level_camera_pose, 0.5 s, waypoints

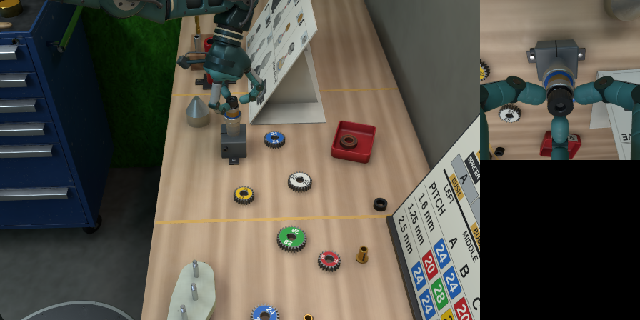R -36 722 954, 7 100 5, 52 -8 85, 32, tips 0 -24 136, 21 12 137, -21 12 136. Base. Camera 858, -2 68 73, 100 3 0
R491681488507600505552492585032t500500500i500500500m500500500 B500500500

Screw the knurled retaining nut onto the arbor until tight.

R491680488500600500451500587032
